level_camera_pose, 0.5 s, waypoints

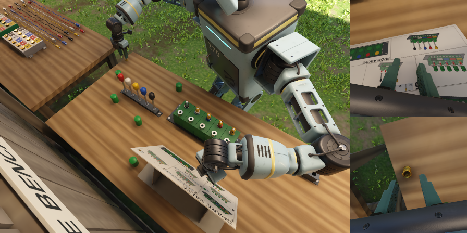R -366 850 1002, 0 100 -1, 80 0 -60, 40. L 99 734 194, 0 100 1, 48 1 -88, 32. Base. Camera 904, -3 85 52, 100 3 0
R408712501500600499580500440040 L525684299500600501548501412032 B500500500

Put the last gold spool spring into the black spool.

R410721503500600499580500440040
